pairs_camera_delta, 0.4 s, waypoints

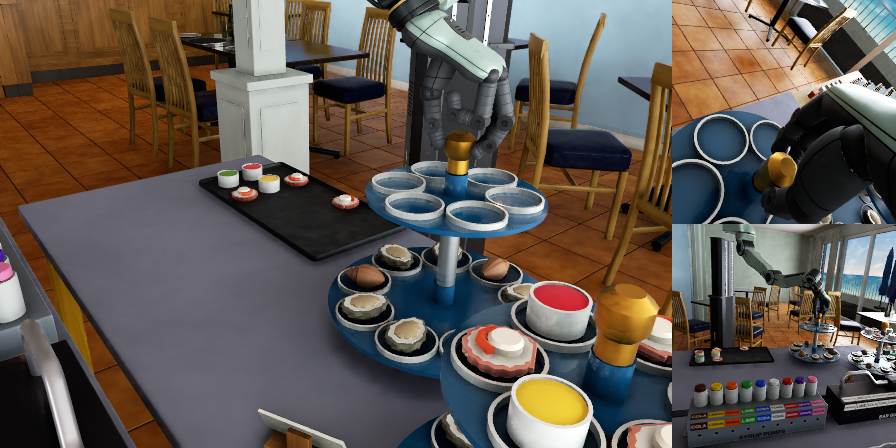R 165 -111 754, -2 91 42, 91 19 -37, 35, tips 19 27 149, 31 82 150, 8 81 150, -13 48 80. Base. Camera 517, 1 -90 -43

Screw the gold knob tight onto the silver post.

position x=+0 y=+0 z=+1 rotation rx=-0.1 ry=+23.2 rz=+10.9 grip=-19 thumb thumb_x=+4 thumb_y=+32 thumb_z=-10 index index_x=-2 index_y=-14 index_z=-4 middle middle_x=-1 middle_y=-12 middle_z=-6 ring ring_x=+0 ring_y=+0 ring_z=-4 | base forward=+0 left=+0 turn_left=+0.0
